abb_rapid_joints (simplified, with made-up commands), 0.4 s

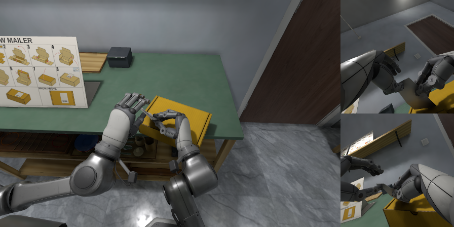R joints -13 -6 -46 124 -25 -24 65, 467 96 130, 46 84 -27, 82 -29 49, 0, tips 17 43 134, 25 54 136, 6 54 135, -12 52 131. L joints 9 53 -58 139 -73 -57 96, 456 134 186, 89 -26 -38, -36 10 -93, 32, tips 14 -26 134, 25 -74 135, 6 -74 135, -12 -75 131. Torso joints 625. Base. Camera 129 11 560, 64 8 -76, 12 -99 0
T_ROB_R: MoveAbsJ [-13.1,-6.0,-46.3,123.8,-24.9,-23.9,65.4], v10, fine, tool0;
T_ROB_R: g_MoveTo 0.0;
T_ROB_R: Set_thumb [17.3,43.1,134.1];
T_ROB_R: Set_index [24.6,54.4,135.7];
T_ROB_R: Set_middle [6.2,53.8,134.8];
T_ROB_R: Set_ring [-11.6,52.3,131.3];
T_ROB_L: MoveAbsJ [9.2,52.6,-58.5,138.9,-72.6,-57.0,95.6], v10, fine, tool0;
T_ROB_L: g_MoveTo 31.9;
T_ROB_L: Set_thumb [14.5,-25.6,134.2];
T_ROB_L: Set_index [24.7,-73.7,135.2];
T_ROB_L: Set_middle [6.1,-73.9,135.4];
T_ROB_L: Set_ring [-11.6,-74.6,130.9];
Set_torso [625.4];
Set_base [0.0,0.0,0.0];

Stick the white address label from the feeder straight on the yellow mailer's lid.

T_ROB_R: MoveAbsJ [-13.1,-6.0,-46.3,123.9,-24.9,-24.0,65.4], v10, fine, tool0;
T_ROB_R: Set_thumb [18.3,68.1,123.0];
T_ROB_R: Set_index [21.5,38.5,128.6];
T_ROB_R: Set_middle [6.1,48.6,131.9];
T_ROB_R: Set_ring [-11.1,49.5,130.0];
T_ROB_L: MoveAbsJ [8.9,53.7,-57.8,141.9,-70.9,-57.5,93.5], v40, fine, tool0;
T_ROB_L: g_MoveTo 36.9;
T_ROB_L: Set_thumb [13.4,-17.3,133.7];
T_ROB_L: Set_index [24.8,-79.5,135.2];
T_ROB_L: Set_middle [6.1,-79.5,135.4];
T_ROB_L: Set_ring [-11.6,-81.3,130.9];
Set_base [0.0,0.1,0.0];
